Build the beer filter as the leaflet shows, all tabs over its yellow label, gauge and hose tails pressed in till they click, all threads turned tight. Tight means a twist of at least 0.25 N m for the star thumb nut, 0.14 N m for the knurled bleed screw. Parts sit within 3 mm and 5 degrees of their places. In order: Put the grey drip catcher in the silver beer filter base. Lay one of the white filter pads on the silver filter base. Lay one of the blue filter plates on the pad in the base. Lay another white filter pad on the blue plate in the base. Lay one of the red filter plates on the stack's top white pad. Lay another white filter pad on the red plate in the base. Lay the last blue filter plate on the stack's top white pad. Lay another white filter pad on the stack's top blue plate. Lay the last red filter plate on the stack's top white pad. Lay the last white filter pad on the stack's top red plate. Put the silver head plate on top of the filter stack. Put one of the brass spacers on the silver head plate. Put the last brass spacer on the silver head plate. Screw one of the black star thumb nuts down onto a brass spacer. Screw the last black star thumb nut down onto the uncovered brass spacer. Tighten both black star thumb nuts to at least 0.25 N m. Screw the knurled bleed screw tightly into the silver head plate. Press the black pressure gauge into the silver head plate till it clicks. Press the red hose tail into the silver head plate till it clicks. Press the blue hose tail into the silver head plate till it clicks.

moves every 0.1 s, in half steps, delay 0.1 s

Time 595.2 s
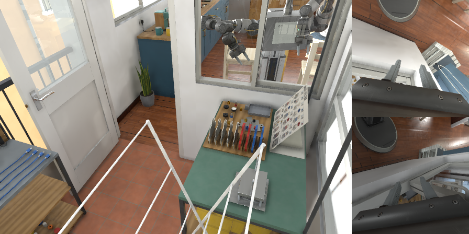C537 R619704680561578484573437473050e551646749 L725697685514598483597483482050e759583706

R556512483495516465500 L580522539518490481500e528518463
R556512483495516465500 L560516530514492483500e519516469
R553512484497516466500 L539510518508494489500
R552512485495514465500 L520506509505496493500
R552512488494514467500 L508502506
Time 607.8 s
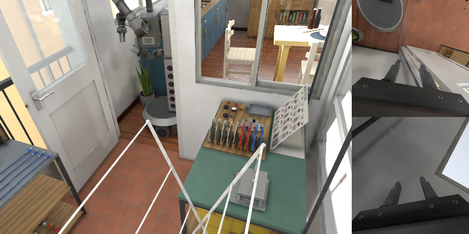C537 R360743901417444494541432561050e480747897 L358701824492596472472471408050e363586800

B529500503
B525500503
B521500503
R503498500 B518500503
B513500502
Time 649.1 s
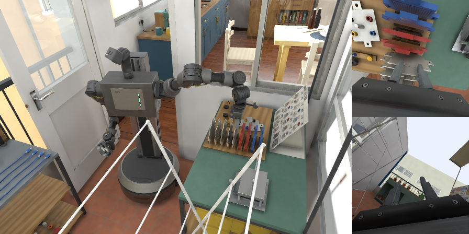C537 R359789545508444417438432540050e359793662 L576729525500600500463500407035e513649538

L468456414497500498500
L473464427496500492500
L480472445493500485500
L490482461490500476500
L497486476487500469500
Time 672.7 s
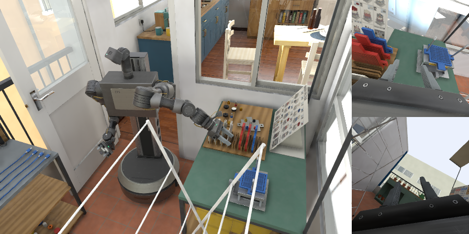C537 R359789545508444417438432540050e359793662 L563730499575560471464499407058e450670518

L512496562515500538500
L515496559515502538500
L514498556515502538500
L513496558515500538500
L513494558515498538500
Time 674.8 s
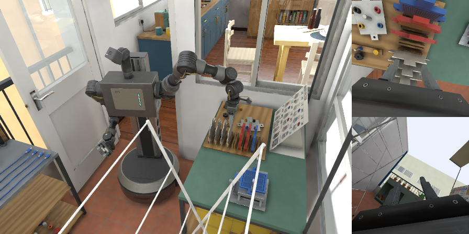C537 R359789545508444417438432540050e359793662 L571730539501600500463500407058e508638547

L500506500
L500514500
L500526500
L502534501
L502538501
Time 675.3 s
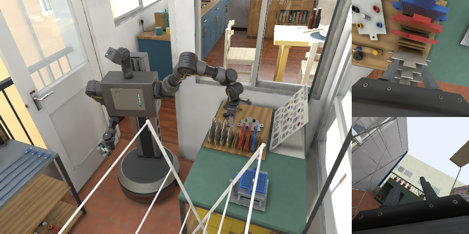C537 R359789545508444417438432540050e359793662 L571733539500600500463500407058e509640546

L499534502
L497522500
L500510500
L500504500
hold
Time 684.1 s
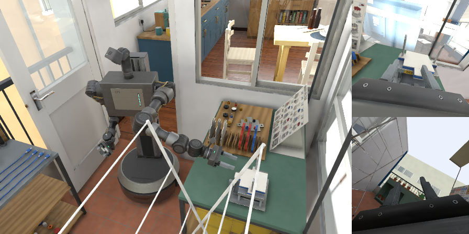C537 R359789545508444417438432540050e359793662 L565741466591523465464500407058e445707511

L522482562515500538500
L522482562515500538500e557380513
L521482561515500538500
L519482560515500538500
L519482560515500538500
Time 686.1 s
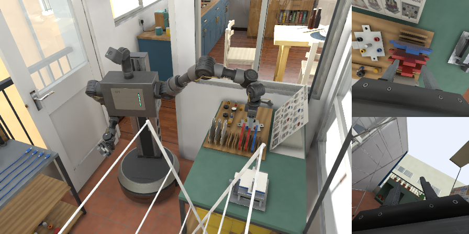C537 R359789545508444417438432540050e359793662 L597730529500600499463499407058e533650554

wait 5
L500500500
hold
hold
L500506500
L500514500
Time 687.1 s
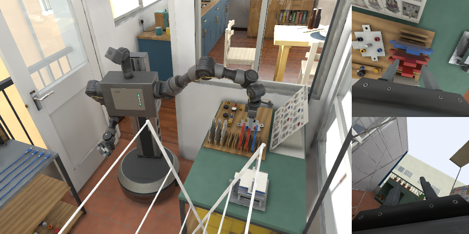C537 R359789545508444417438432540050e359793662 L597730529500600500463500407058e533650554

L500526500
L500534500
L500536500
L500534500
L500522500
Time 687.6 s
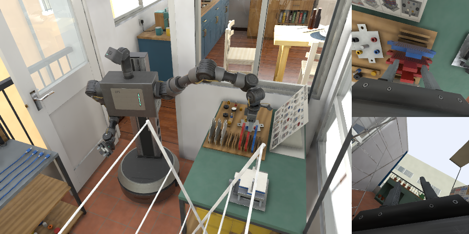C537 R359789545508444417438432540050e359793662 L597737529500600500463500407058e534654551

L500512500
hold
hold
L499498502500500500460
L499500502500500500460
L500500500500500500460
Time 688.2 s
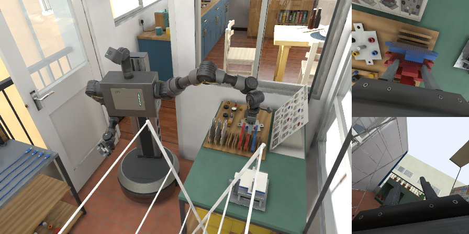C537 R359789545508444417438432540050e359793662 L597741529500600500463500407058e534655550

L500500500500500500460
L500500500500500500460
hold
L500498500
L498488499
L496472495
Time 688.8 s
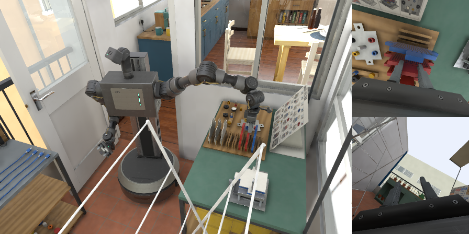C537 R359789545508444417438432540050e359793662 L597741529500600500463500407036e534655550

L493448485
L488428475
L485414462498500499500
L482406453
L480402449500500497500
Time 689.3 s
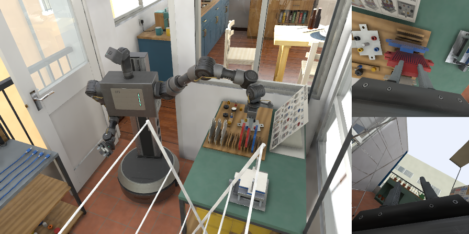C537 R359789545508444417438432540050e359793662 L594724522500600499463500407036e532648555

L480406449
L480420449497500493500
L482440453494500488500
L485466458491500479500
L486486464488500472500
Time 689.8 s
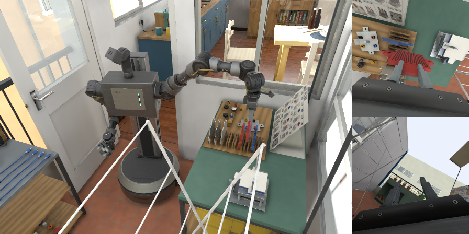C537 R359789545508444417438432540050e359793662 L590704510506600498463500407036e529644557

L486500468489500468500
L489508470488500465500
L491512471486500464500
L490510473486500464500
L490508473486500464500
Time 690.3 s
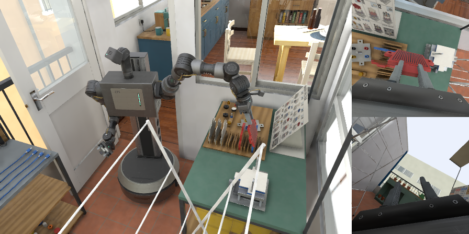C537 R359789545508444417438432540050e359793662 L587704501535592486463500407036e503640542

L488508472486500464500
L488508472486500464500
L488508472486498464500
L488508472485498465500
L488508472485500465500
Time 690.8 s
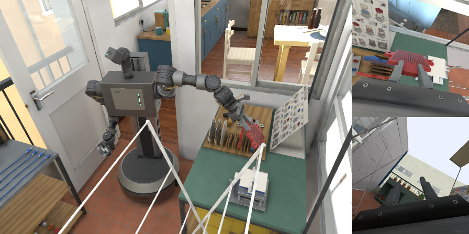C537 R359789545508444417438432540050e359793662 L584707493564573475464500407036e479648528

L485508472486500464500
L485506472486500464500
L486506471486500464500e440572468
L486508471486498464500e446580469
L483512461487498466500
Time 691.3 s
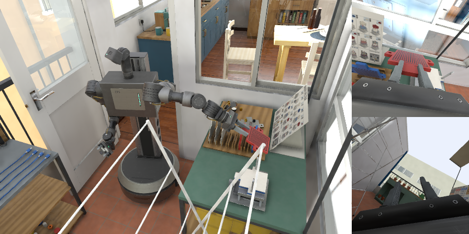C537 R359789545508444417438432540050e359793662 L580709485585541467464500407036e459670516

L478518448487500469500
L472526429488500472500
L471534416490500473500
L470538411492500477500
L470538413493502478500
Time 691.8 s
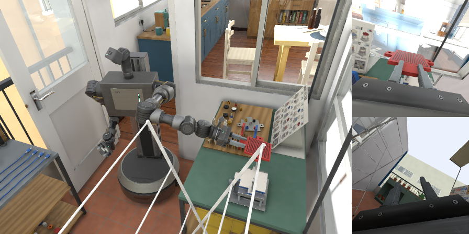C537 R359789545508444417438432540050e359793662 L575715469592515465464500407036e451692511

L475534428493502483500e503572492
L481528447495500487500e509550494
L489518470496500492500e507530497
L495510489
L498502499
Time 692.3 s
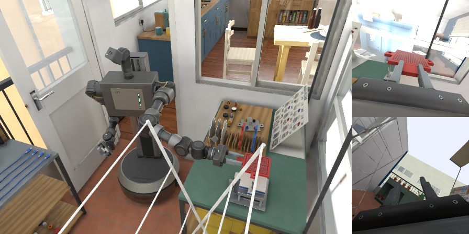C537 R359789545508444417438432540050e359793662 L569724452593501464464500407036e451709509

hold
L500500500500500497500
hold
hold
hold
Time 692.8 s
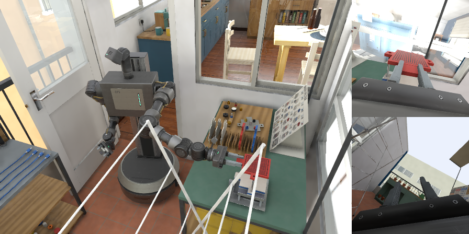C537 R359789545508444417438432540050e359793662 L569724452593500464464500407036e451710509

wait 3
L500500500
L502502501500500497500
hold
L500502500
L499504502
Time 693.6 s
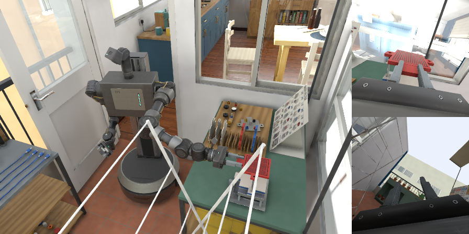C537 R359789545508444417438432540050e359793662 L569725452593499464464500407036e451711509

L499512502
L500520500
L500530500
L500538500
L500546500
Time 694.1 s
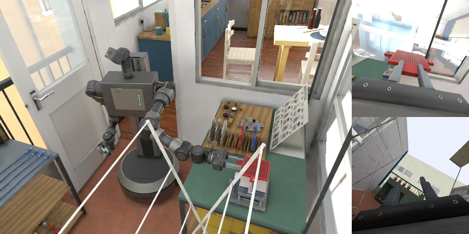C537 R359789545508444417438432540050e359793662 L569730452593499464464500407036e452715509

L500550500
L500552500
L499550502
L499540502
L498530499
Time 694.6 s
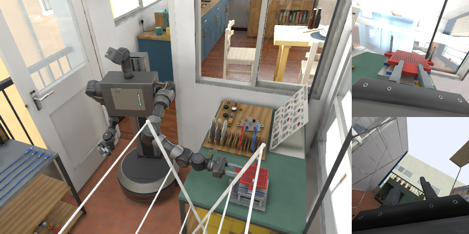C537 R359789545508444417438432540050e359793662 L569745452593499464464500407036e453726510

L500520500
L500510500
L500502500
hold
hold
L499500502500500500522
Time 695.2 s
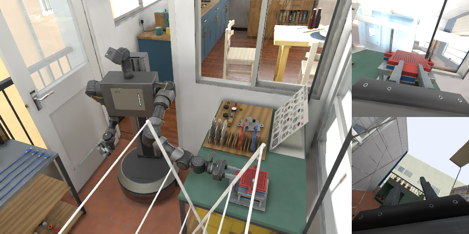C537 R359789545508444417438432540050e359793662 L569748452593499464464500407036e454728510

hold
hold
L500500500
hold
hold
L499494502
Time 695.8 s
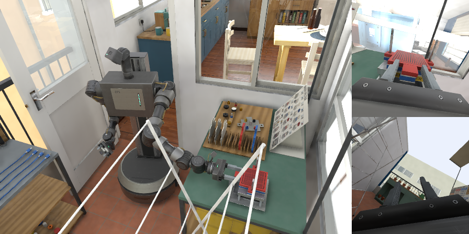C537 R359789545508444417438432540050e359793662 L569748452593499464464500407058e454728510

L496482502
L490466510500500503500
L484454526504500508500
L482450546507500515500e459418503
L483456569508500523500
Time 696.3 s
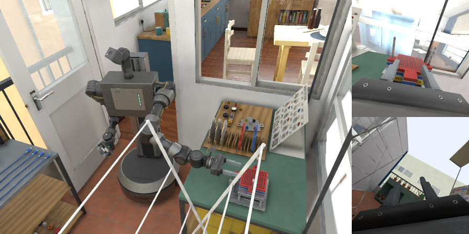C537 R359789545508444417438432540050e359793662 L566739457593505464464501407058e447717510

L484466586511500530500
L484472596515498535500
L485478602515498538500
L485480605515500538500e506368526
L486482600515500538500e521364532
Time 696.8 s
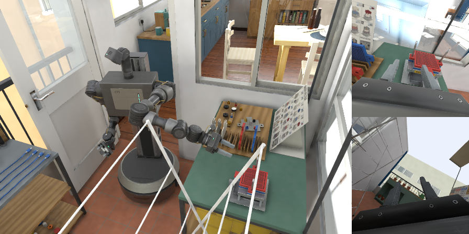C537 R359789545508444417438432540050e359793662 L561732483587537466463500407058e442686515

L487482598514498539500e537364538
L491486589514498539500e549374542
L497490581517500539500e562386544
L503496573517500539500e572400543
L507500566515500538500e579412543
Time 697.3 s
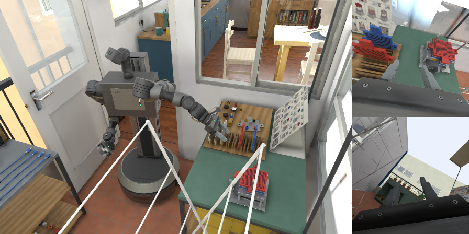C537 R359789545508444417438432540050e359793662 L559728506568568474464500407058e455655526

L508500562515500538500
L509498560515500538500
L507498559515500538500
L506498561515500538500
L506498561515500538500
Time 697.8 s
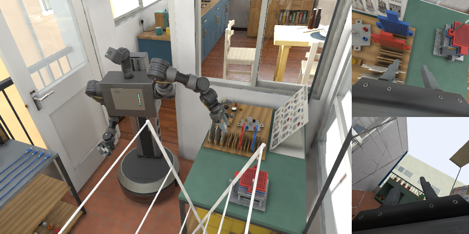C537 R359789545508444417438432540050e359793662 L561728523540590484463500407058e476639538

L506496561515500538500
L506496561514500536500
L506498561514500536500e578482542
L505502552513500531500e570490537
L504508539510498524500
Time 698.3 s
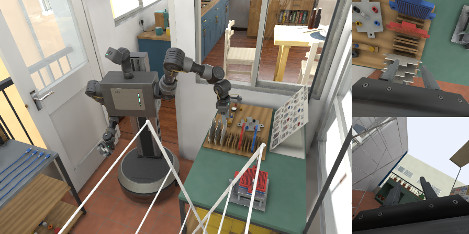C537 R359789545508444417438432540050e359793662 L562728539508600496463500407058e495633548

L502512526507498517500
L501512513
L499508504
L499504502500500500500
hold
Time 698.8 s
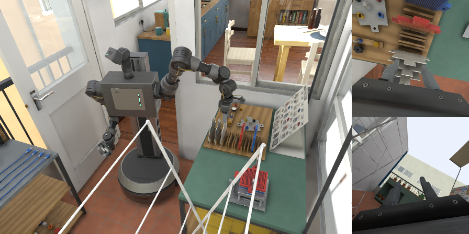C537 R359789545508444417438432540050e359793662 L563730542500600499464500407058e501634550

hold
hold
hold
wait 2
L500508500
L500516500
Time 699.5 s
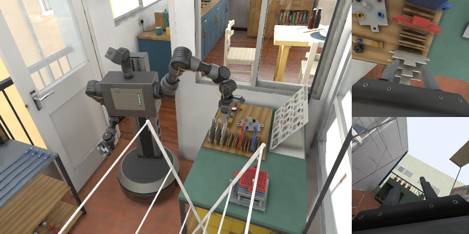C537 R359789545508444417438432540050e359793662 L563730542501600499464500407058e501634549

L500526500
L500534500
L502536501
L502532501
L499522502
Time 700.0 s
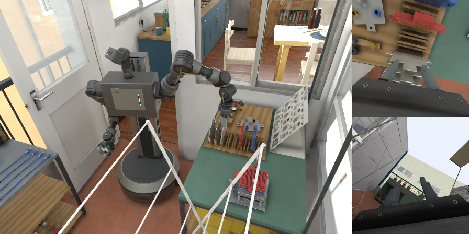C537 R359789545508444417438432540050e359793662 L563737542500600499464500407058e504637546

L498512499
hold
L500500500
L500500500500500500460
L500500500502500501460
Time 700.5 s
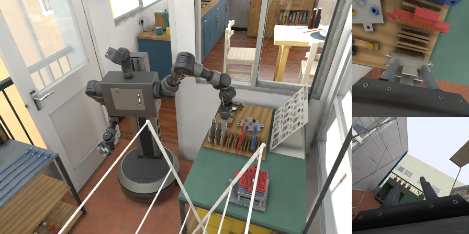C537 R359789545508444417438432540050e359793662 L563741542500600499464500407058e505639545

L500500500500500500460
L500500500500500500460
L500500500500500500490
L500500500500500500490
L500498500500500500490
L498490499
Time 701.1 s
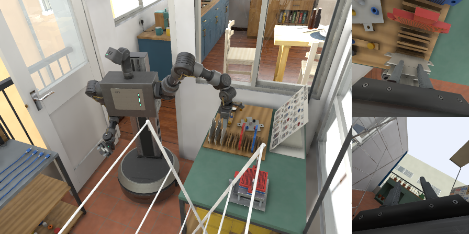C537 R359789545508444417438432540050e359793662 L563741542500600500464500407035e505639545

L497478493
L491466479498500499500
L486458461498500496500
L478454441497500493500
L474454423495500489500e447484499
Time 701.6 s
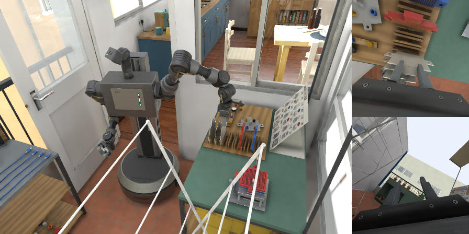C537 R359789545508444417438432540050e359793662 L560733536501600500464500407035e501636546

L475460414493500485500e442488496
L476464415493500483500e442496489
L484472422492500477500e437504482
L491476430488500472500
L495476433486500468500
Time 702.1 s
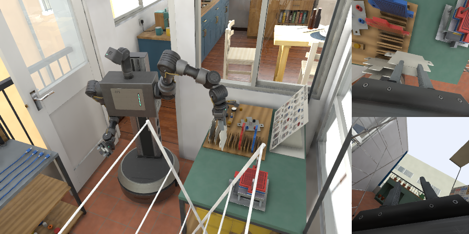C537 R359789545508444417438432540050e359793662 L555723515518598493464500407035e485635543

L499476436487500466500
L499478436487502466500
L499478436485502465500
L500478437485500465500
L499476438485500465500
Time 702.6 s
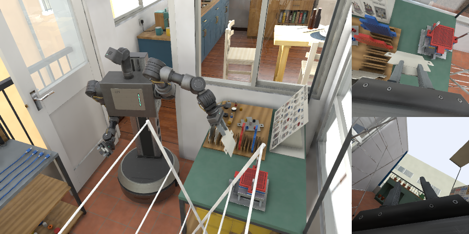C537 R359789545508444417438432540050e359793662 L555717497547586481463500407035e466641536

L499476438486500464500
L498476437486500464500e441546476
L499474436485500465500
L499474438485500465500
L501478440486500464500
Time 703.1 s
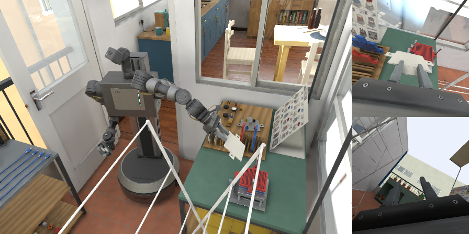C537 R359789545508444417438432540050e359793662 L554710480572563472464500407035e450652529

L503484441486500464500
L511498442485500465500
L523514446485500465500
L534532448485500465500
L541544453488500465500
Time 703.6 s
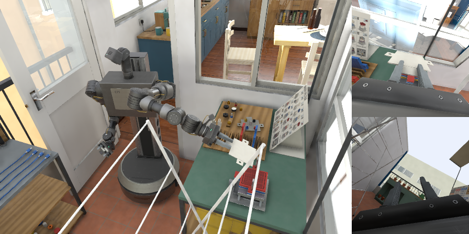C537 R359789545508444417438432540050e359793662 L558710464588533465464499407035e442673520

L541548455488500465500
L539548459486500468500e534612465
L532542469488500475500e534594475
L525534478492500480500e531576483
L512520489496500488500
